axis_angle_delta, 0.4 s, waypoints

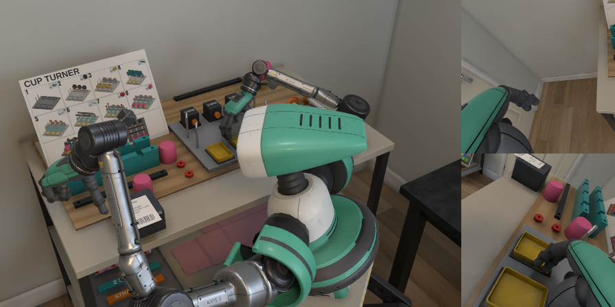R 401 -379 74, -16 13 -98, 60 80 1, 73, tips 15 3 125, 24 90 126, 6 90 125, -10 40 65, -21 39 59. L 459 347 368, 0 0 -100, -100 0 0, 96, tips 15 12 123, 24 -105 124, 6 -106 125, -10 -40 66, -21 -39 59. Base. Camera -115 932 1064, 31 -73 -61, -92 -38 -1

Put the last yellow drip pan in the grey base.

right position: -2.7 3.1 2.0; rotation: 0.06 1.00 0.07 0.1; thumb: 0.0 0.0 0.0; middle: 0.0 -0.1 0.0; ring: 0.0 0.0 0.0; little: 0.0 0.0 0.1
left position: 0.0 0.0 0.0; thumb: 0.0 0.0 0.0; index: 0.0 0.0 0.0; middle: 0.0 0.0 0.0; little: -0.1 0.0 0.0
base: 0.0 0.0 0.0
